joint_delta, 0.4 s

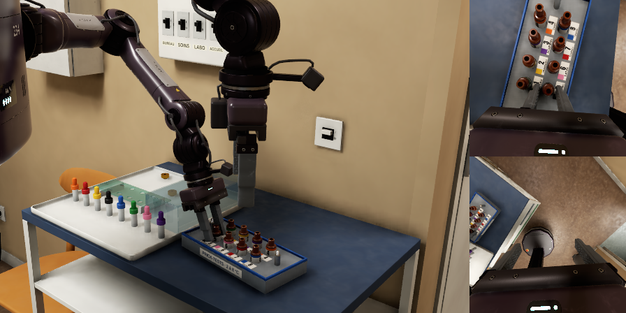R joints 135 32 -130 98 -72 35 148, 505 -200 355, 0 0 -100, 0 -100 0, 110. L joints 86 61 -124 102 -32 -8 84, 476 259 48, 27 -23 -94, -65 -76 0, 33. Torso joints 890. Base. Camera 452 -897 620, 6 95 -31, 100 -5 2

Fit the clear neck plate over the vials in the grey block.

R500500500501500500500500 L506505502507493499502501 B500500500
